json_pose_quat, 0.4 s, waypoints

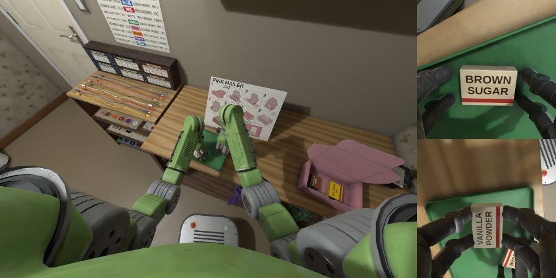R 482 -53 111, 0 0 -100, -87 49 0, 28, tips 18 -21 146, 18 23 146, -18 23 146, -18 -21 146. L 495 98 19, 0 0 -100, 69 72 0, 77, tips 18 46 147, 18 -46 147, -18 -47 147, -18 46 147. Base. Camera 104 5 779, 54 4 -84, 7 -100 0
{"right": {"position": [0.482, -0.053, 0.111], "rotation": [0.000, 0.504, -0.864, 0.000], "gripper": 0.028, "thumb": [0.018, -0.021, 0.146], "index": [0.018, 0.023, 0.146], "middle": [-0.018, 0.023, 0.146], "ring": [-0.018, -0.021, 0.146]}, "left": {"position": [0.495, 0.098, 0.019], "rotation": [0.002, -0.374, -0.927, -0.001], "gripper": 0.077, "thumb": [0.018, 0.046, 0.147], "index": [0.018, -0.046, 0.147], "middle": [-0.018, -0.047, 0.147], "ring": [-0.018, 0.046, 0.147]}, "base": [0.000, 0.000, 0.000]}

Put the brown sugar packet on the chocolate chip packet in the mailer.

{"right": {"position": [0.482, -0.052, 0.112], "rotation": [-0.002, 0.507, -0.862, 0.003], "gripper": 0.013, "thumb": [0.018, 0.010, 0.131], "index": [0.018, -0.020, 0.122], "middle": [-0.018, -0.019, 0.122], "ring": [-0.018, 0.020, 0.122]}, "left": {"rotation": [0.000, -0.375, -0.927, -0.002], "gripper": 0.065, "thumb": [0.018, 0.038, 0.147], "index": [0.018, -0.038, 0.147], "middle": [-0.018, -0.038, 0.147], "ring": [-0.018, 0.038, 0.147]}}
